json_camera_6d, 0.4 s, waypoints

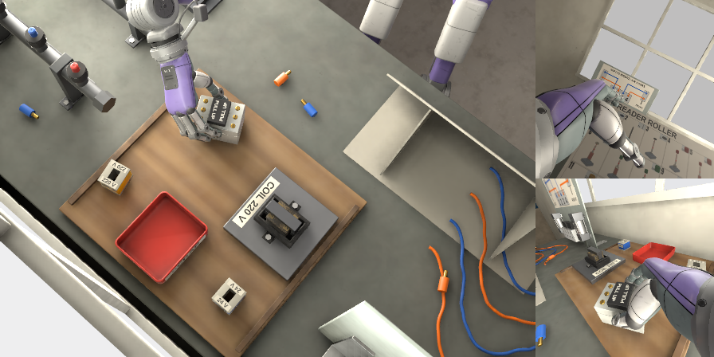R -91 -116 1151, 58 38 72, -21 92 -32, 52, tips 15 14 124, 21 81 125, 4 81 125, -13 81 122. L 552 -72 950, -97 14 22, 3 -77 64, 96, tips 15 12 123, 21 -106 124, 4 -106 125, -13 -107 122. Base. Camera 1125, 5 -30 -95
{"right": {"position": [-0.091, -0.116, 1.151], "rotation": [0.785, -0.034, -0.619, -0.214, 0.922, -0.321], "gripper": 0.052, "thumb": [0.015, 0.014, 0.124], "index": [0.021, 0.081, 0.125], "middle": [0.004, 0.081, 0.125], "ring": [-0.013, 0.081, 0.122]}, "left": {"position": [0.552, -0.072, 0.950], "rotation": [-0.255, -0.622, -0.740, 0.033, -0.770, 0.637], "gripper": 0.096, "thumb": [0.015, 0.012, 0.123], "index": [0.021, -0.106, 0.124], "middle": [0.004, -0.106, 0.125], "ring": [-0.013, -0.107, 0.122]}, "base": [0.000, 0.000, 0.000]}

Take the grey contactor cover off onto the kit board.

{"right": {"position": [-0.091, -0.116, 1.151], "rotation": [0.784, -0.033, -0.619, -0.217, 0.921, -0.323], "gripper": 0.058, "thumb": [0.015, 0.011, 0.124], "index": [0.021, 0.083, 0.125], "middle": [0.004, 0.085, 0.125], "ring": [-0.013, 0.085, 0.122]}, "left": {"position": [0.552, -0.072, 0.950], "rotation": [-0.255, -0.622, -0.740, 0.033, -0.770, 0.637], "gripper": 0.096, "thumb": [0.015, 0.012, 0.123], "index": [0.021, -0.106, 0.124], "middle": [0.004, -0.106, 0.125], "ring": [-0.013, -0.107, 0.122]}, "base": [0.000, 0.000, 0.000]}
